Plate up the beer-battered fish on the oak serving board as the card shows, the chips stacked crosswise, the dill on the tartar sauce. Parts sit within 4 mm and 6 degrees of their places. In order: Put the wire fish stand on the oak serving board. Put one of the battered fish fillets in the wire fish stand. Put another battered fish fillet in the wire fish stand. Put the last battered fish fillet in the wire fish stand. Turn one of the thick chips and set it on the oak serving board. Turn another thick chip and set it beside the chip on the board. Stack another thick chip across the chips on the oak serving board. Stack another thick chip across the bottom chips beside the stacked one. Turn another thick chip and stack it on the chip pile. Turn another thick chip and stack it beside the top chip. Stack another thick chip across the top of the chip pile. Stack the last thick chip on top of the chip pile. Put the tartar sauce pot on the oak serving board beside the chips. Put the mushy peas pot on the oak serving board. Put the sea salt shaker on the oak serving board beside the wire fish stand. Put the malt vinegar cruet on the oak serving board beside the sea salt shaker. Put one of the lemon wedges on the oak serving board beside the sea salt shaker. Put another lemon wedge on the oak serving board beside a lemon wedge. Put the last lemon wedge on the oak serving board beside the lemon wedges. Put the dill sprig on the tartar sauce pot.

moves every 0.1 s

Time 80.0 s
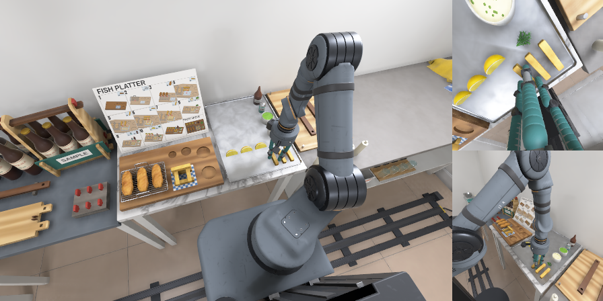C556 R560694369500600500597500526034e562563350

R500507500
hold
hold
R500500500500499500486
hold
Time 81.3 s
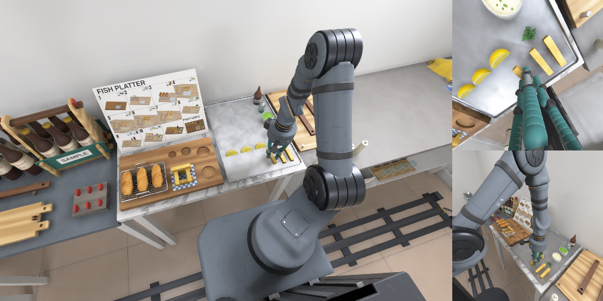C556 R554690368499600501595501532024e557560348

R447489483500477499500
R443491483499473500500
R443492482499471501500
R443493481499471501500
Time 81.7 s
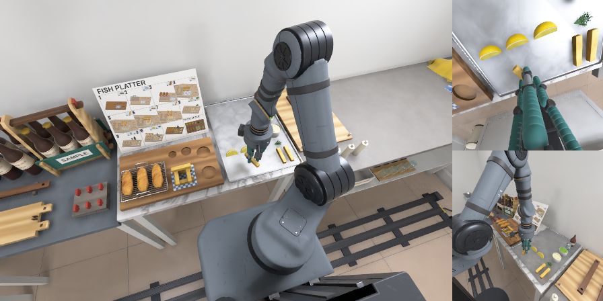C556 R533686361501600501579499561024e539555343

R442492482499472500500
R442492482499472500500e463497484
R441492482500471501500e465498483
R442492481500471501500e465498484
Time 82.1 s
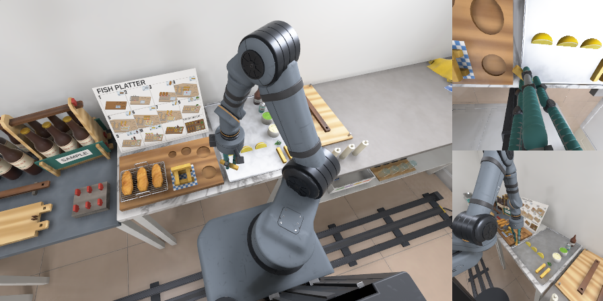C556 R508682354501600500545499589024e522553336

R442492482499471501500e468500486
R442493483499472500500
R442493482500472500500
R444493483500473501500
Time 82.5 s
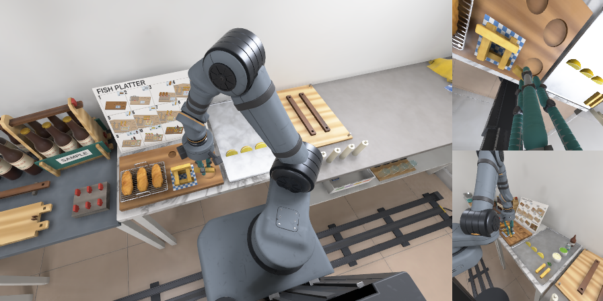C556 R482678346501600500503500600024e506554330

R449495484500479501500
R457499487500486501500
R474505492500493501500
R490509497
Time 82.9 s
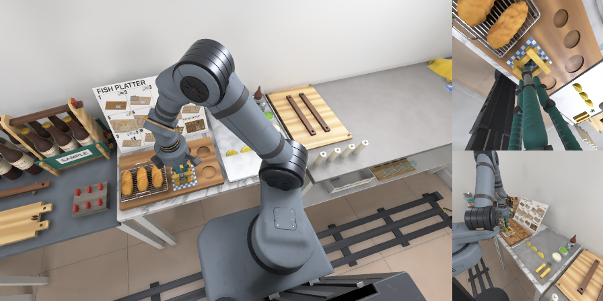C556 R461678339501600500474500597024e494557327

R499506500500500501500
hold
hold
hold
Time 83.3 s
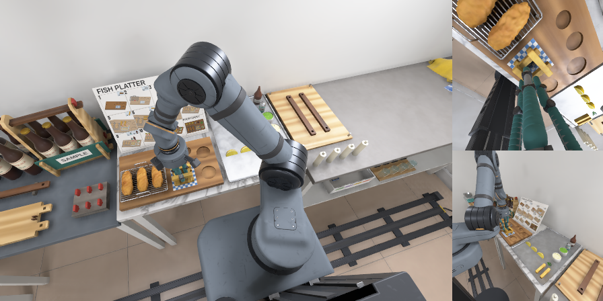C556 R460679339500600500474500597024e493558327

hold
hold
R500504500
R499508500499499499500
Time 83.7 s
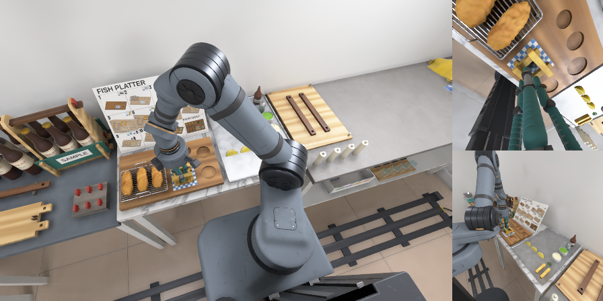C556 R460680339500600500474500596024e493558327

R499508500
R499506500500500500500
hold
R501501500
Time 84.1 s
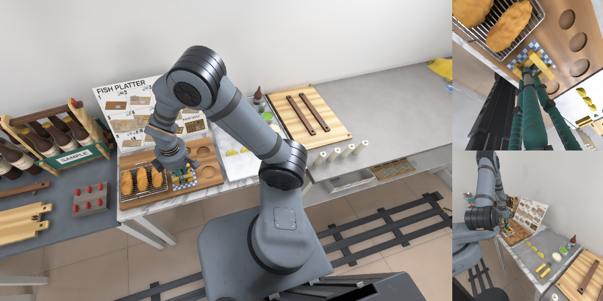C556 R459682339500600500473500596024e491560328

hold
hold
R501501500500500500510
hold
hold
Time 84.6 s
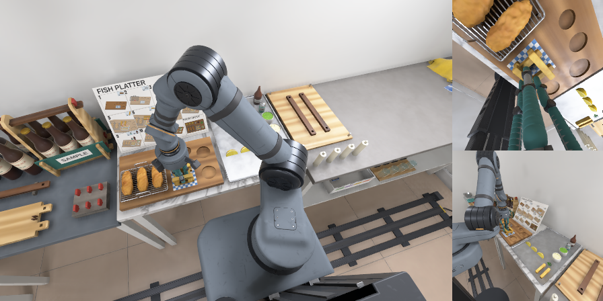C556 R460682339500600500473500596029e491560328

hold
hold
hold
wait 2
R500491500
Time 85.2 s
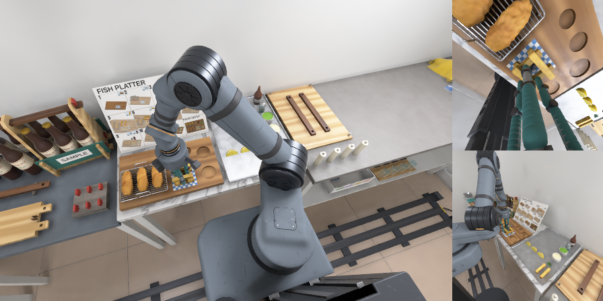C556 R460683339500600500473500596035e491560328

R504483501500501500500
R522483507500506500500
R542488513500513499500
R554494517500520500500
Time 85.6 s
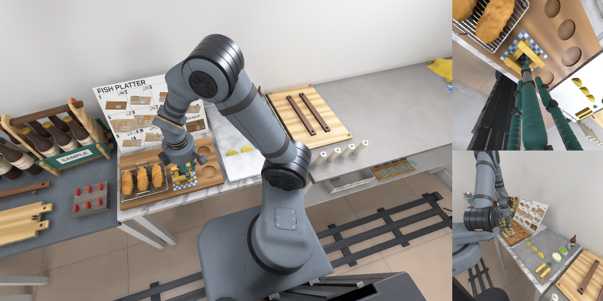C556 R469676342500600500483500599035e501554328

R559498518500525500500
R560500518499526499500
R559500518499527499500
R559500519500527499500
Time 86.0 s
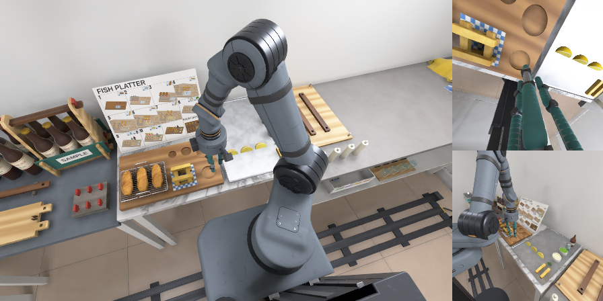C556 R495676350500600499522501598034e519550332

R560500519500527499500
R560500518500527499500
R560500518500526499500
R559500519501526499500
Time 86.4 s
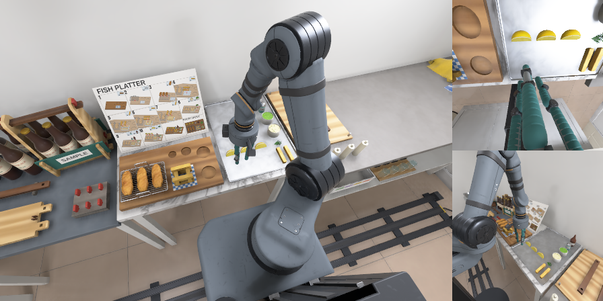C556 R522676358500600499559501580034e537549336

R559500519501527499500
R559500519500527499500e541504504
R559500519500526499500
R559504518500526499500
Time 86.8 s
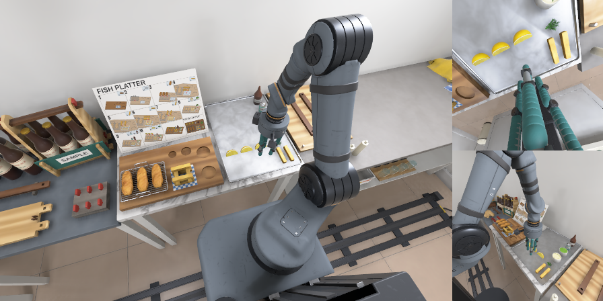C556 R548676366499600499587501550035e555550338

R555509518501524499500
R543519515501516499500
R529527510501507499500
R514524506501502498500
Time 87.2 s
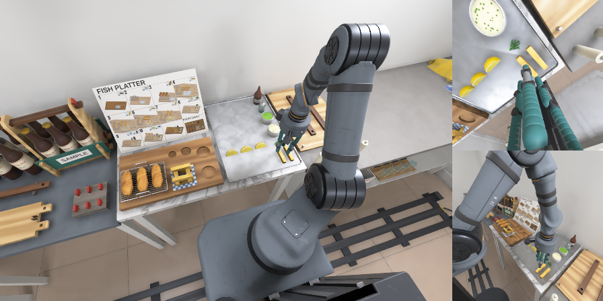C556 R567682371499600499596502527035e568557345

R504516502
R499508501
R499502500500500500500
hold
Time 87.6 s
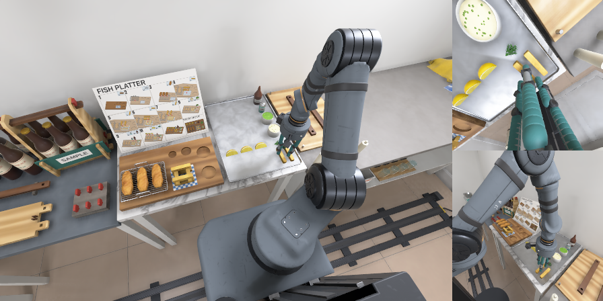C556 R569688372500600499597500526035e568560348

hold
hold
R499509500
R500517500500499499500
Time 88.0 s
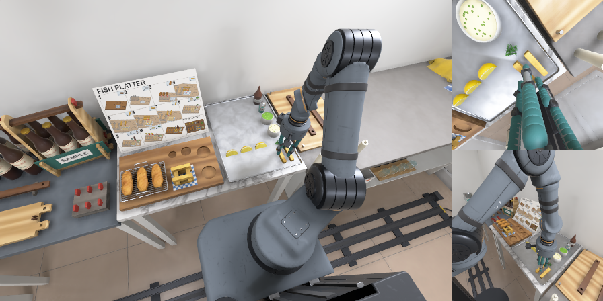C556 R569689372500600499597500526035e568561349

R500517501
R500512501
R500506500
hold
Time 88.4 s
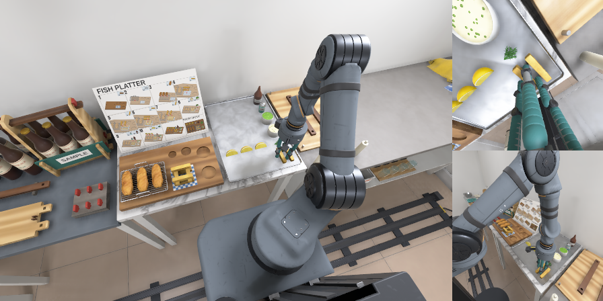C556 R569695372501600499596500527034e568565353

R500500500
hold
R500500500500500500486
hold
hold
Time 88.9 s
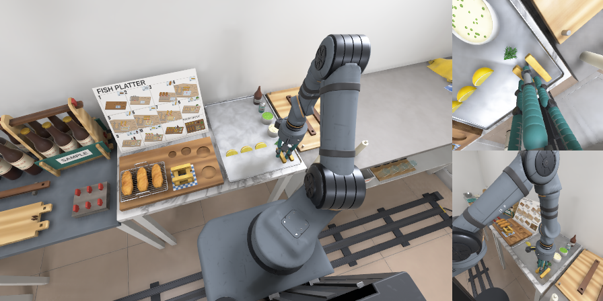C556 R569695372501600499596500527026e568565353

hold
hold
hold
R500499500500500500495
R497492499
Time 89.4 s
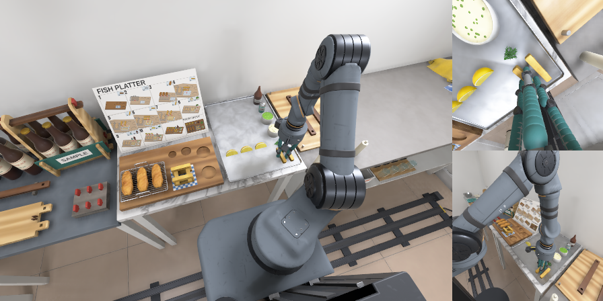C556 R569695372501600499596500527025e568565352

R491484497
R475483492
R457485488
R445488486500500500500
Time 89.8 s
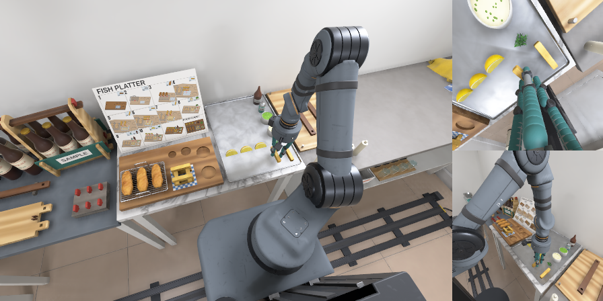C556 R558688369501600500596499526024e559559348

R441490485
R441491483
R441491483e461493485
R441491484e462494485
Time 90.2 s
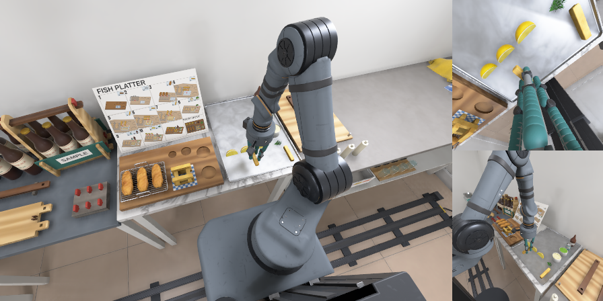C556 R532683362501600500596499526024e541554343

R440491484
R440492484
R440491484500500501500
R441491484
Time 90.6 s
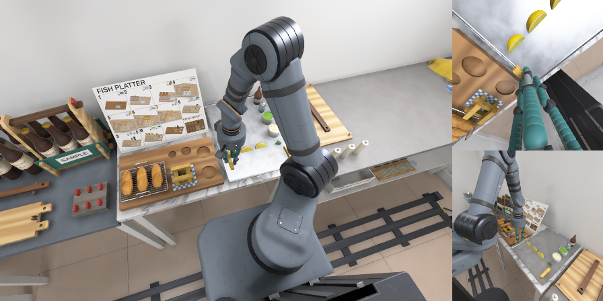C556 R506679356501600500597499526024e523552337

R441491484
R440491485
R440491485
R440491484
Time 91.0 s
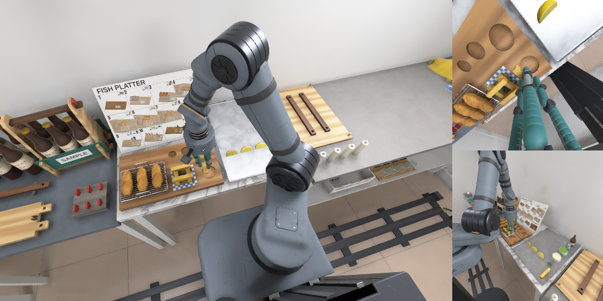C556 R479675349501600500597499526024e507552332

R442492484
R448495486501500501500
R457498489
R475504494
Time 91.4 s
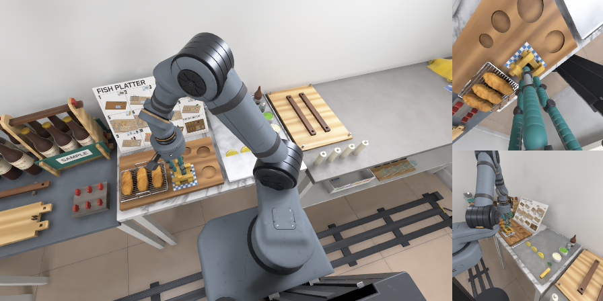C556 R457673343501600500597499526024e493555328

R491509498
hold
R501502501
hold
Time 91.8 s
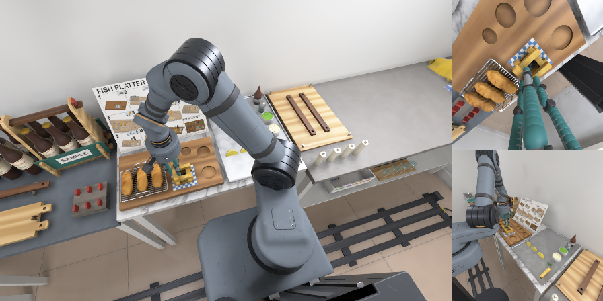C556 R454675342500600500597500526024e490557328

hold
hold
hold
R500503500
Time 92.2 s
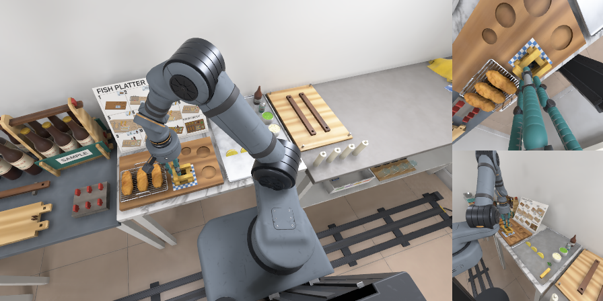C556 R454675342500600500597500526024e490557328

R500507500500500499500
R500508500
R499506501
hold
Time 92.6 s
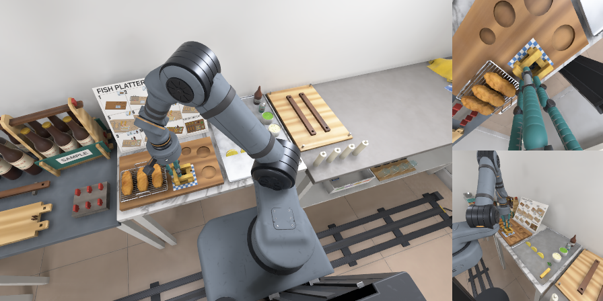C556 R454678342501600500596499526024e488558329

hold
R500501500500500500510
hold
hold
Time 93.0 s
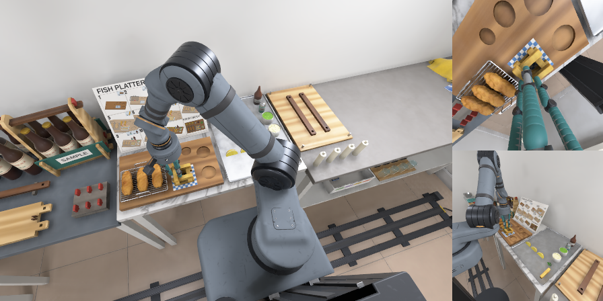C556 R454678342501600500597499526029e488559329

hold
hold
hold
R501491501
R506482502
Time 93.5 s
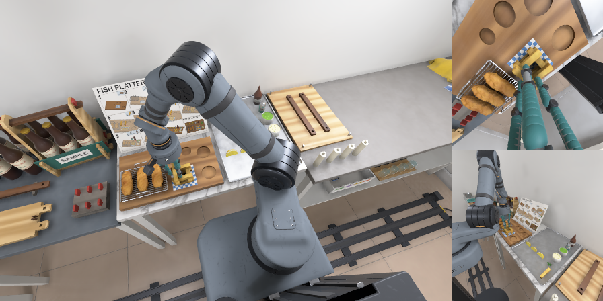C556 R454677342501600500596499526034e489558328

R524483506
R543489511
R555494515
R560498516499500500500
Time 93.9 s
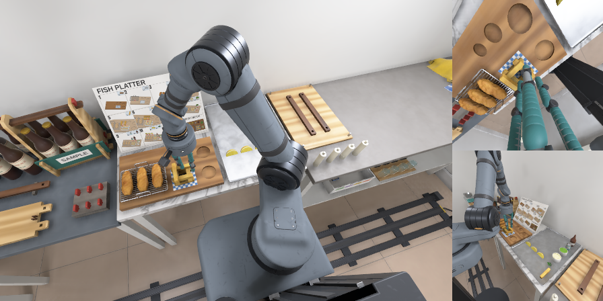C556 R467672346500600500597500526034e503551329

R562500516
R561500516
R561500517e543496506
R561500517
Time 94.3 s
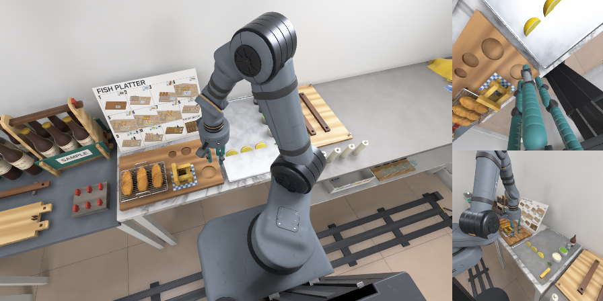C556 R498671354500600500596500526035e523548332

R562500516
R560500516
R560500516
R561500516
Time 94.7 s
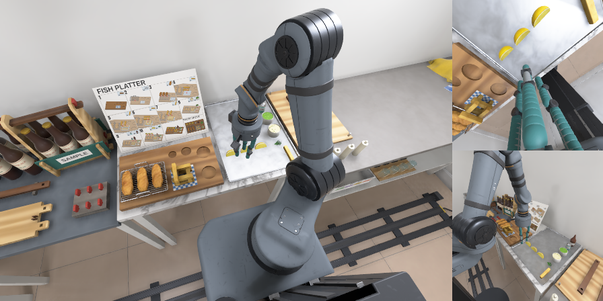C556 R525672361500600500596500526034e541547334

R561500517
R561500517
R561500517500501499500
R561502517
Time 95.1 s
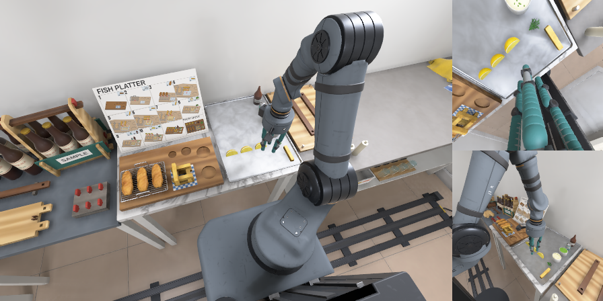C556 R552672368500600499597501526034e557548336

R559508517500500499500
R555516516
R542528513
R526535508
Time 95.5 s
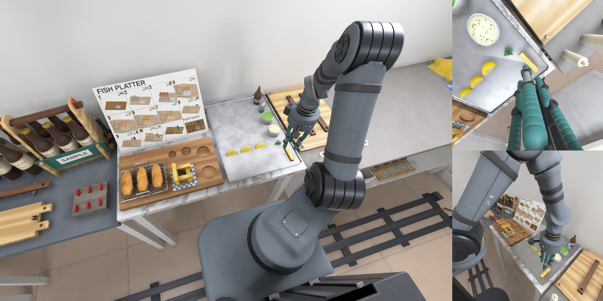C556 R575679374499600499597501526035e572556343

R511529504
R502517502
R499508501
R499502500500500500500
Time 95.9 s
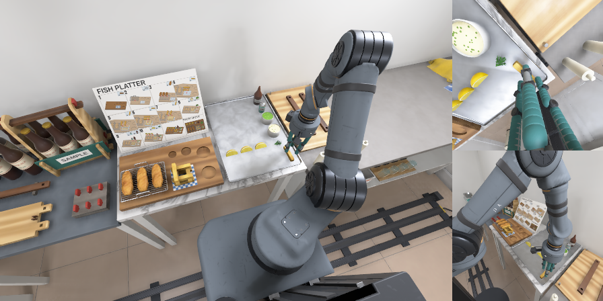C556 R579688375500600499597500526034e574561348

R499500500
hold
hold
hold
R499509500
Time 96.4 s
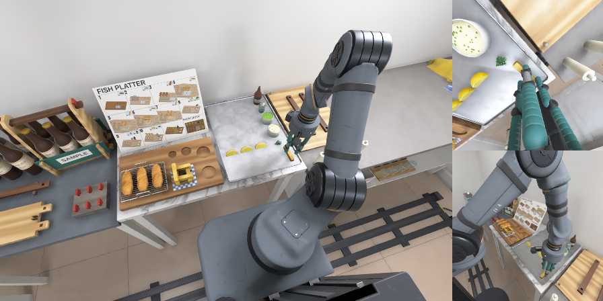C556 R578688375500600499597500526035e574562348

R499517500501499500500
R500517501e502512507
R500513500e502511503
R500507500
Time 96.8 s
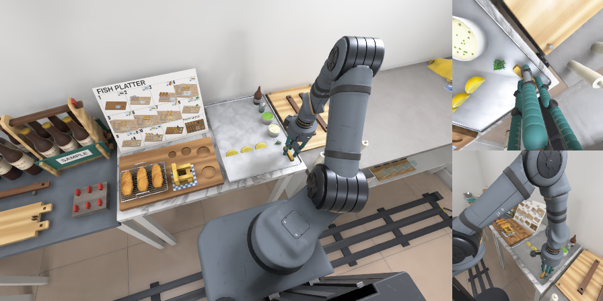C556 R578695374500600499596500526035e575567351

hold
hold
hold
R500500500500500500486
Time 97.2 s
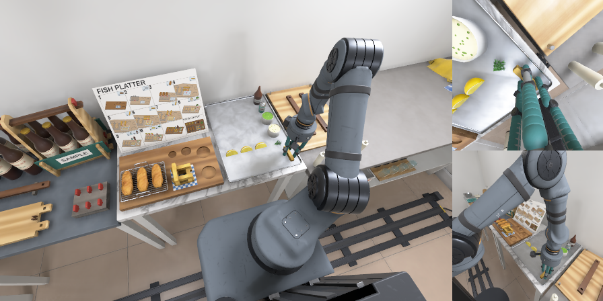C556 R578695375500600500596500526035e575567351

hold
R500500500
hold
hold
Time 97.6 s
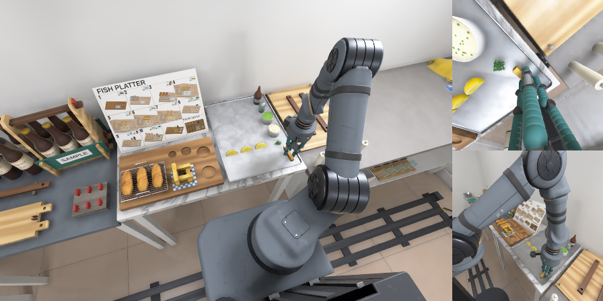C556 R578695375500600500596500527025e575567351

R500498500
R498491499500500500495
R493484498
R476482494
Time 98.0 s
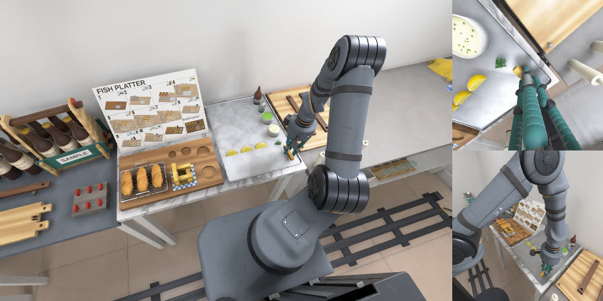C556 R577691374500600500596500527024e574564349

R459484488
R447487486
R442489485
R442491484
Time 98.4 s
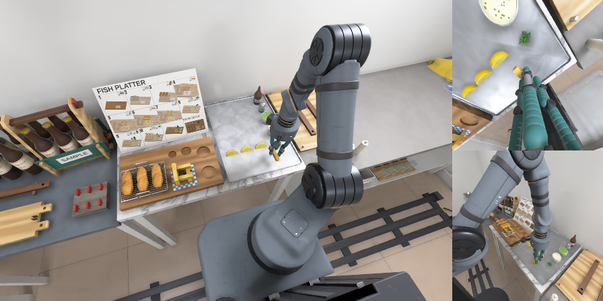C556 R555685369501600500596499526024e558557346

R442492484
R441492484
R441491484
R441491484
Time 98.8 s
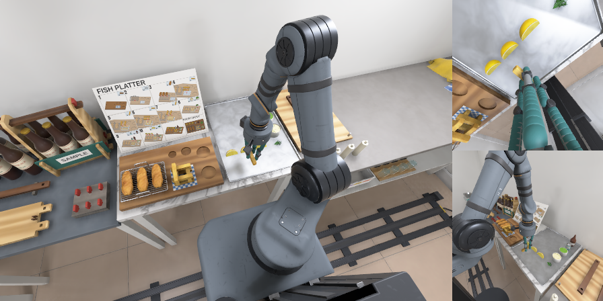C556 R530681362501600500596499526024e539553342

R441491484
R441492484
R441491485500500501500e467499486
R441491485e469500486
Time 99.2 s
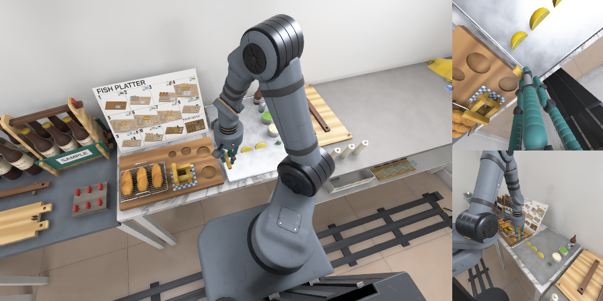C556 R503677355501600500596499526024e523551336

R441491485
R441492484
R442493485
R449495487
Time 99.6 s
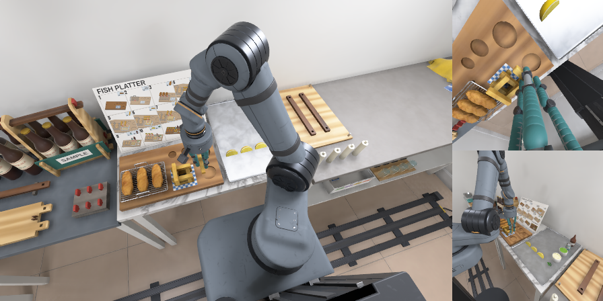C556 R477674349500600500596500526024e507552331

R459499489
R476505494
R492508498
R499506500501500501500
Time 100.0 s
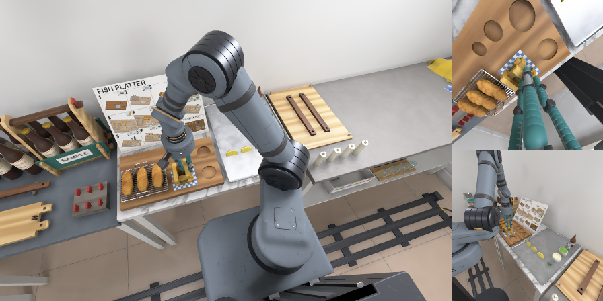C556 R466675346500600499596500526024e499555330

hold
R501500500500500500500
R500500500
hold
